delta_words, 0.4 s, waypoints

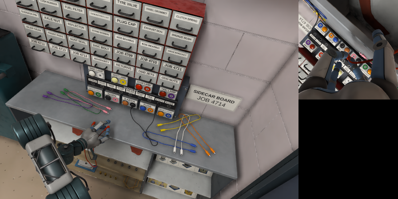R -121 884 627, 54 28 79, -83 0 56, 6, tips 0 -13 157, 98 0 156, 0 12 156, -45 0 164. Base. Camera 1644, 10 70 71, 99 -14 0

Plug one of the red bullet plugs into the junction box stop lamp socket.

R right 8 up 81 away 20 tipnear 5 ccw 6 tipleft 3 close 6t500528482i500500500m500459464r500500500 B500500500
